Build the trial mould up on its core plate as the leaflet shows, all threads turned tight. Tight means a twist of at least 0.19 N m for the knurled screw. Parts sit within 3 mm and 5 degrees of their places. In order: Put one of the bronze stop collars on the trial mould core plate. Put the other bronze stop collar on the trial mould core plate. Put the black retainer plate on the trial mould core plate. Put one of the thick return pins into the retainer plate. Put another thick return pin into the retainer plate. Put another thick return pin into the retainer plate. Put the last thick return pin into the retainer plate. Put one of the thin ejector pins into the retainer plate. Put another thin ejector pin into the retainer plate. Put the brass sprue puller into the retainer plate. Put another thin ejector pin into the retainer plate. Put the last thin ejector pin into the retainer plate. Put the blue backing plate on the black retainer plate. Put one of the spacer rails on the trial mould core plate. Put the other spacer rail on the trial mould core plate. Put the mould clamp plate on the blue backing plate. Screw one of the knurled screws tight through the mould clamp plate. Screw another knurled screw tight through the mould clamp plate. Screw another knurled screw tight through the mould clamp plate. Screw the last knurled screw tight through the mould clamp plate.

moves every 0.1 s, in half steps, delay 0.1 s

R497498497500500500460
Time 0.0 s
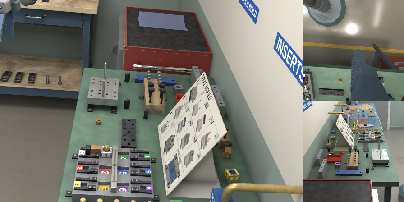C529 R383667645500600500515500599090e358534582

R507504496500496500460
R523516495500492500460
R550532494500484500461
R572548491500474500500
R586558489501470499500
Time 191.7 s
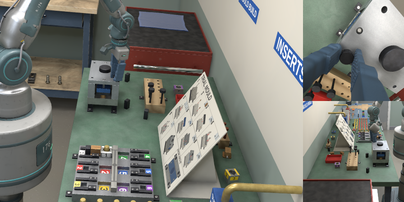C529 R483708668496600508468492594023e436574620

R516496496500620497500
R513496493500620497500
R513496490500620497500
R510496487499618499500
R507496485500618500500
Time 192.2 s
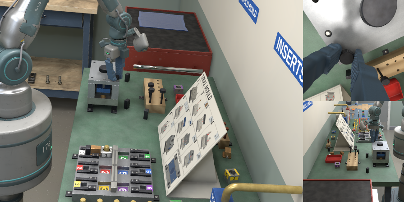C529 R487709668506600506571492570023e434574620

R505496485500620500500
R502496484499612499500
R499496487499578499500
R499496493499542499500
R499496496499518499500
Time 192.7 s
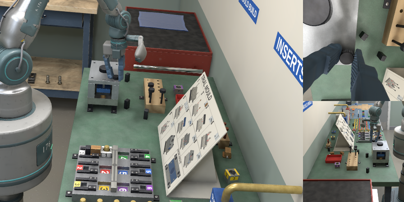C529 R488709665508600498597492479023e434574621

hold
hold
R500496497500498500510
R499496496500498500509
hold
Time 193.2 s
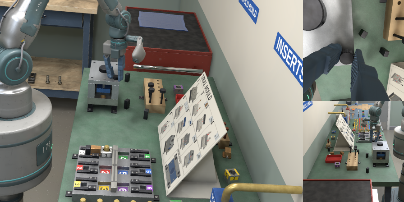C529 R488709665508600498595492471023e434574621

hold
R499496501500492500500
R503498506500450500500
R504498510500406500500
R501498513501384499500
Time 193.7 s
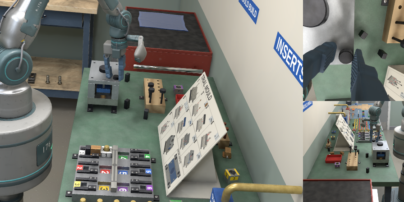C529 R488708665508600499599492486032e434574621

R494498514501380499500
R487498512501380499500
R484498510500382500500
R484496507500382500500
R483496505500380500500
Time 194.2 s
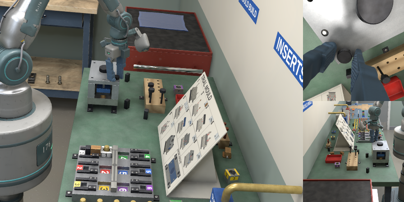C529 R487709669505600507557492582032e435574620

R482498501501380499500
R482498495501380501500
R482496493501380501500
R485496490500380500500
R486498486500380500500
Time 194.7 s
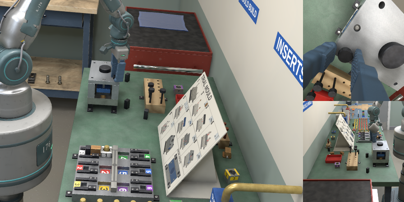C529 R483708669496600508452491587032e436574620

R488498484500382500500
R492498483500382500500
R493498481500380500500
R499498482499380501500
R503496483499382499500
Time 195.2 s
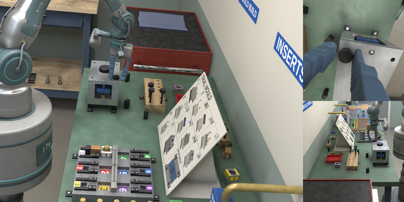C529 R481709665492600500401492494032e436575621

R507496485499382499500
R509498486500382500500
R512498489500380500500
R514498492499380499500
R513496496499382499500
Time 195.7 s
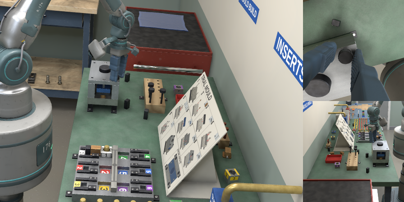C529 R483709662496600493461492408032e436575622

R513496499499388499500
R507496504499420499500
R500498506500458500468
R499498504500484500500
hold
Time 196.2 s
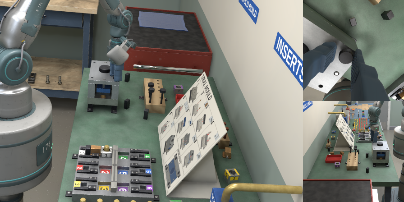C529 R486708662503600492542491409032e435575622

hold
R497498500501510499500
R493498498501550499500
R489498497501596499500
R486498500501618501500
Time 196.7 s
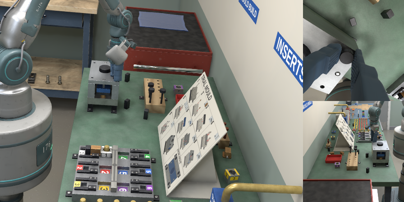C529 R486708662503600491529491405024e435575622

R486498503501620501500
R487498507501620499500
R489498508501622499500
R491498511503622500500
R494498511503622500500
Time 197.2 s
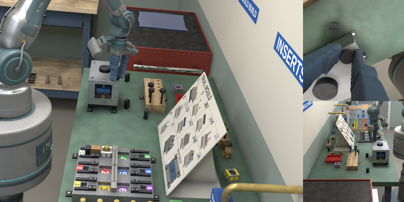C529 R482708663493600494421491439024e437575622

R497498514503620500500
R500496514501620499500
R504496513501622499500
R507496513501622499500
R510496510501620499500
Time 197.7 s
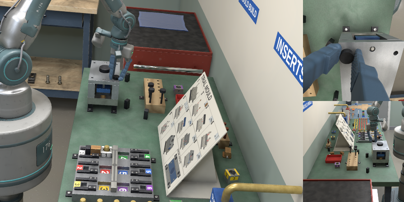C529 R481709666491600502406491534024e437575621

R511496509501620499500
R513496504501622499500
R514496503501622499500
R514496500500620497500
R513496496500620497500
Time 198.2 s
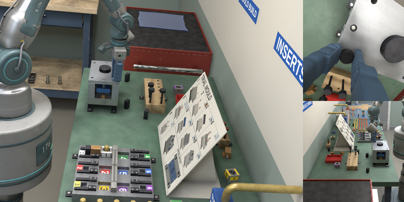C529 R484709668498600508490492599024e436574620

R513496493501620499500
R510496490500620500500
R509496489500620500500
R506496486500620500500
R503496486500620500500
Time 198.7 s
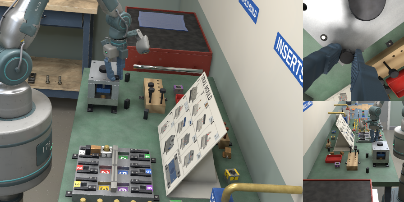C529 R487709667507600505584492553024e434574620

R500496486500614500500
R499496487500582500500
R499496493500544500500
hold
R497496497499504501500
